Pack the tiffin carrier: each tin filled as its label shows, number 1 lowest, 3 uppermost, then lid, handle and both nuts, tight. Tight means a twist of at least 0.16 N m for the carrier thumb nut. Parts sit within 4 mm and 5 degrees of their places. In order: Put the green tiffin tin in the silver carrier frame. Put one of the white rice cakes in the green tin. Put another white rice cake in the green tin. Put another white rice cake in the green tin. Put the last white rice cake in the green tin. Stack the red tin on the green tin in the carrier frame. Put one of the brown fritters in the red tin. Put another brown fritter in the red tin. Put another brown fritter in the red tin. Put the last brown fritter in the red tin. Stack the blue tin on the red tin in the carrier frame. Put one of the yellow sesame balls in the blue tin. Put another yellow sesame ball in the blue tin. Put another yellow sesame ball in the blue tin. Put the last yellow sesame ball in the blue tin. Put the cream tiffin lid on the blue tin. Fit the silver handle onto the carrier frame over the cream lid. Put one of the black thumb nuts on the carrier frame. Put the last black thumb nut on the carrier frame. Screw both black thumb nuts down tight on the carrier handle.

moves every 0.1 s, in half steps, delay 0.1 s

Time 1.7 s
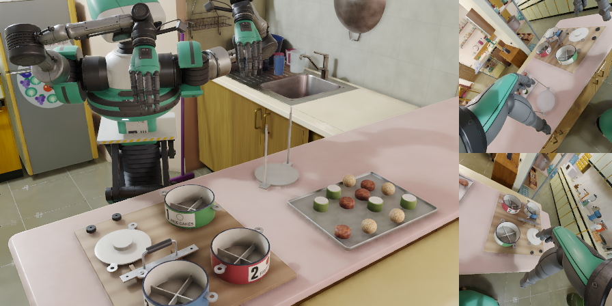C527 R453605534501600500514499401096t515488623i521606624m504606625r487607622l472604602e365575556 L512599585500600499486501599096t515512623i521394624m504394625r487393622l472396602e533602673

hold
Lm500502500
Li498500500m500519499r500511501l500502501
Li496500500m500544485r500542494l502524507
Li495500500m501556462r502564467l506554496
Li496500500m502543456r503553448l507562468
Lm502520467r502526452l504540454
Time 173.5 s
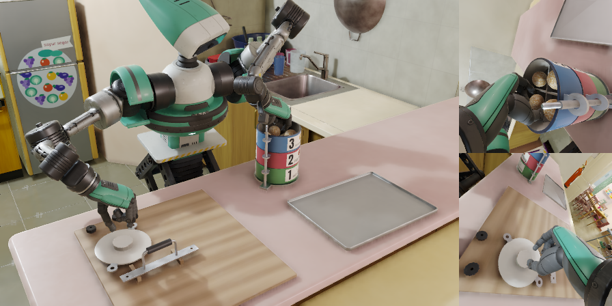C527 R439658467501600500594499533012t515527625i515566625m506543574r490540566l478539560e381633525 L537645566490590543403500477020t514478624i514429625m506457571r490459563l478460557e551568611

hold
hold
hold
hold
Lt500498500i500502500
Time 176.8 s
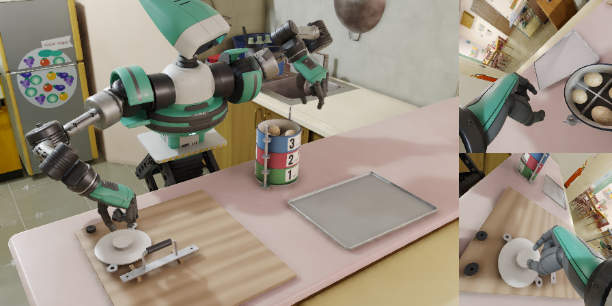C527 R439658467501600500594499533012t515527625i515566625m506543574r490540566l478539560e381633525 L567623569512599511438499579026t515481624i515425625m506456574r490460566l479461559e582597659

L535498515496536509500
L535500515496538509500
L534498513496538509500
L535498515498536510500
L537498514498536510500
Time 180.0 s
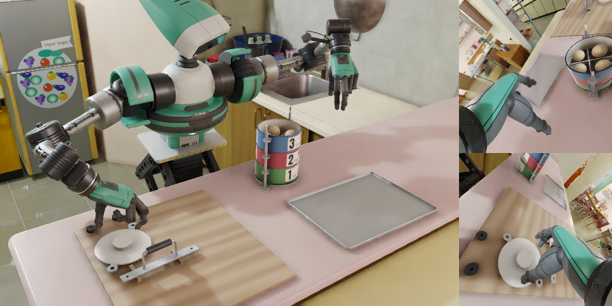C527 R439658467500600500594499533091t515491624i521603625m504590626r490540566l478539560e381633525 L584622576500600500497500600096t515512623i523398625m506394625r490460566l479461559e582615673

Rm501510499
R498508501t500505502i500496501m500493500
R498524501t500511501i500491500m500488500
R496538502501498502500t500515501i500491500m500488500
R498542501i500494499m500489500
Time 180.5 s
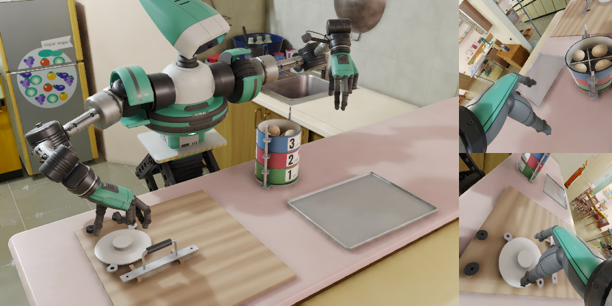C527 R439661467500600500594500533091t515491624i523598627m506597625r490540566l478539560e380633526 L584622576500600500497500600096t515512623i523398625m506394625r490460566l479461559e582615673

R498536501i500493499m500495500
R498526501t500504499i500497500m500495500 L500500500
R500518500i500496500m500497500
R500508500t500501500i500501500m500499500
Rt500506500i500497500m500497500r500500499l501500499
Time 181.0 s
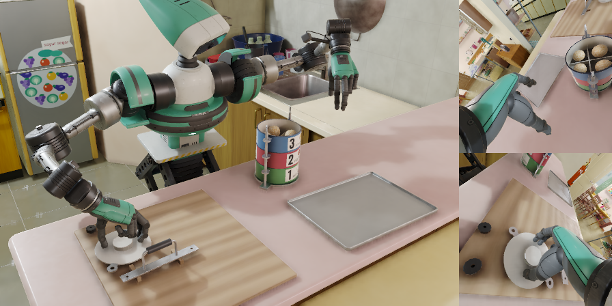C527 R438669467500600501594500534067t515506625i523589626m506587625r490540566l478539560e380635527 L584622576500600500497500600096t515512623i523398625m506394625r490460566l479461559e582615673

Rt501517499i500492500m500492499r500500497l501500497
Rt501528496i499485499m500486497
Rt500497500i500499500m500501501r500500501l500500501
Rt499488500m500506501r500500502l500500502
Rt499483500i501508500m500507501
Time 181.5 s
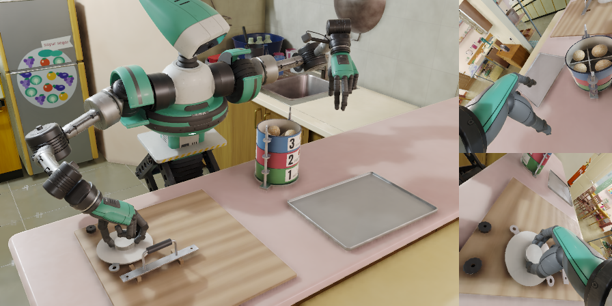C527 R438670467500600500594500534043t516521624i523579625m506579624r490540564l479539558e380635527 L584622576500600500497500600096t515512623i523398625m506394625r490460566l479461559e582615673

Rt499489499i501504499m500505500
Rt500498500i500501500
R500498500t500502500
R500474500
R503448501e505482493
